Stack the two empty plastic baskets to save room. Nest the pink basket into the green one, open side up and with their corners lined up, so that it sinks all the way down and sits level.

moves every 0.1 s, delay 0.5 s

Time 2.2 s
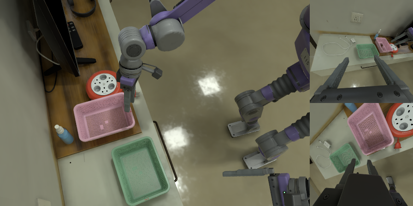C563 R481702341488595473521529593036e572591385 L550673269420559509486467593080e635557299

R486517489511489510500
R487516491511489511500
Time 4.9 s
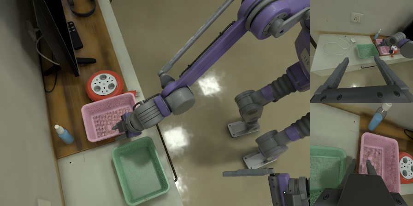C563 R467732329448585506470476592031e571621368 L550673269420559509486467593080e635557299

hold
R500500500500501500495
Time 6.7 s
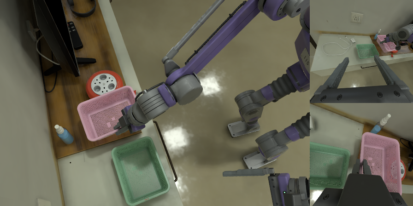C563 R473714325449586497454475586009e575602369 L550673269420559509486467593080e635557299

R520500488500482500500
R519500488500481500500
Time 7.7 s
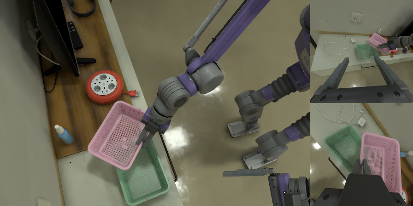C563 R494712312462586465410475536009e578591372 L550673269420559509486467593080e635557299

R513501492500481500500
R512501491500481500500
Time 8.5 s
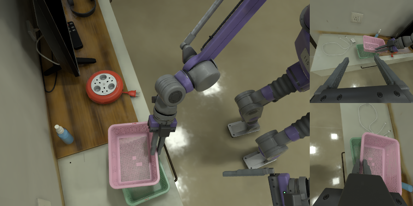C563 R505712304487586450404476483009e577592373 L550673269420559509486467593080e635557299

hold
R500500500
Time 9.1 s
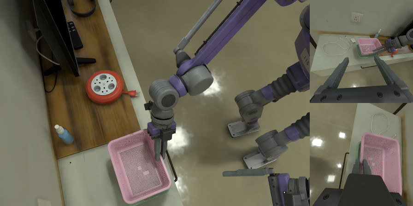C563 R508715302497586449409476465009e576596372 L550673269420559509486467593080e635557299

R500518501
R500518500
R500516500
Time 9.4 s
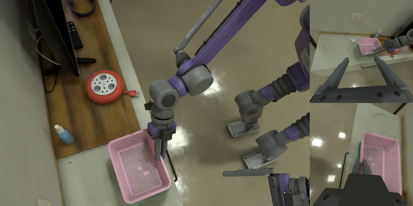C563 R508715302497586449409476465009e576596372 L550673269420559509486467593080e635557299

R500514500
R500512500
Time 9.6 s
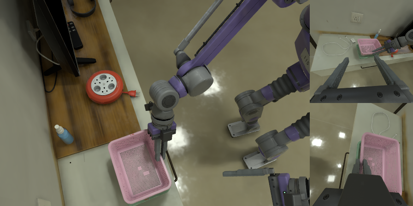C563 R508718302497586449409476465009e575599372 L550673269420559509486467593080e635557299

R500510500
R500507500
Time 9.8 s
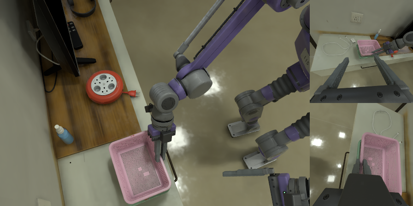C563 R508722302497586449409476465009e574602371 L550673269420559509486467593080e635557299

R500505501
hold
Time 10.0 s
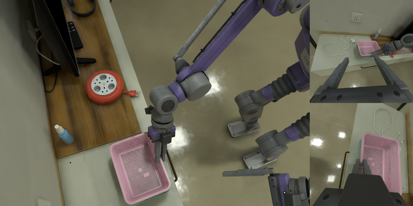C563 R508725302497586449409476465009e573604371 L550673269420559509486467593080e635557299

hold
hold
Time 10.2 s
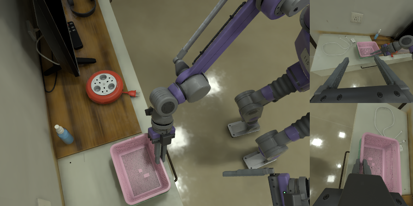C563 R508727302497586449409476465009e573606370 L550673269420559509486467593080e635557299

R499500500500500500519
hold
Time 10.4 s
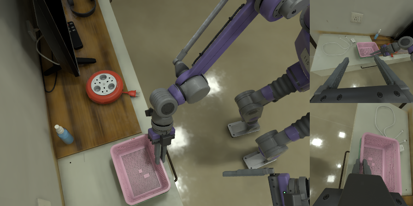C563 R508728302497586449409476465009e573607370 L550673269420559509486467593080e635557299

R500500500
hold
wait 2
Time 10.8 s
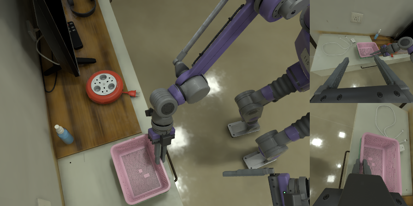C563 R508729302497586449409476465009e572607370 L550673269420559509486467593080e635557299

R501494502
R502483508
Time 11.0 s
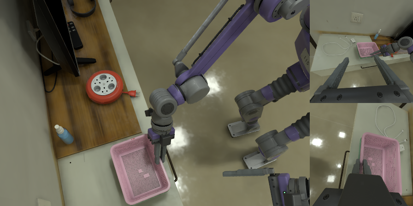C563 R508729302497586449409476465022e572607370 L550673269420559509486467593080e635557299

R506472515500500500528
R511464520
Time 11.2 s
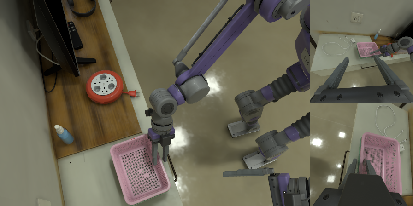C563 R508729302497586449409476465028e572607370 L550673269420559509486467593080e635557299

R517461522
R521463523
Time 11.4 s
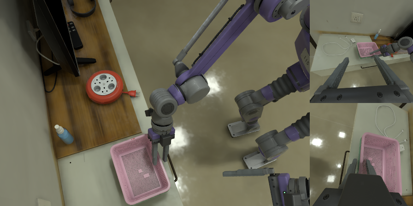C563 R508728302497586449409476465028e573606370 L549674269420559509486467593080e635557299

R521470520
R518479516
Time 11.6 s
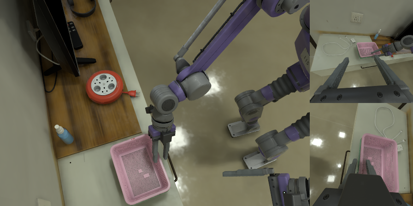C563 R509722305497586449409476465031e574600372 L549673269420559509486467593080e635557299

R512488510
R506495504
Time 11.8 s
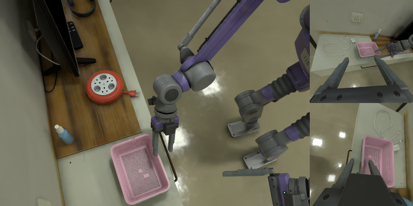C563 R513714310497586449409476465056e577591375 L550673269420559509486467593080e635557299

hold
hold
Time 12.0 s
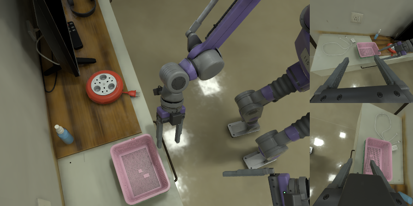C563 R517707315496586449409476466056e580583378 L550673269420559509486467593080e635557299

hold
hold
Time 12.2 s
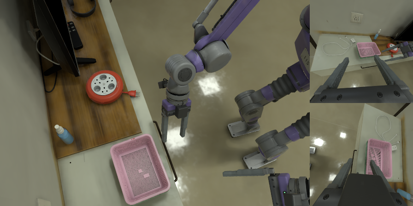C563 R520704317497586449409476466056e582579380 L550673269420559509486467593080e635557299

hold
hold
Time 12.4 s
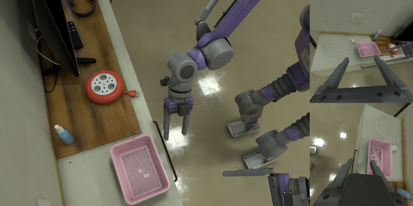C563 R521704317497586449409476466056e583579380 L550673269420559509486467593080e635557299

hold
hold
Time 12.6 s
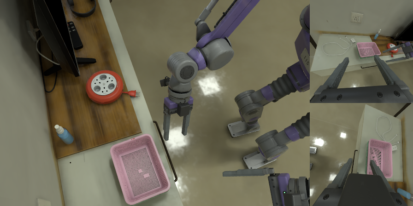C563 R521704317497586449409476465056e582579380 L550673269420559509486467593080e635557299

hold
hold
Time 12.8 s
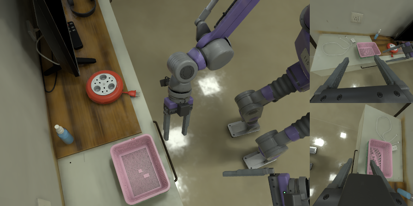C563 R521704317497586449409476465056e582579380 L550673269420559509486467593080e635557299

hold
hold
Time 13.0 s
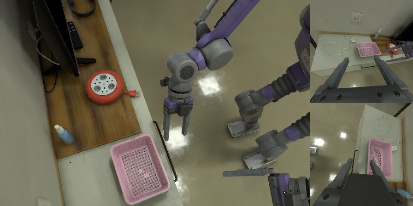C563 R521704317497586449409476465056e582579380 L550673269420559509486467593080e635557299

done
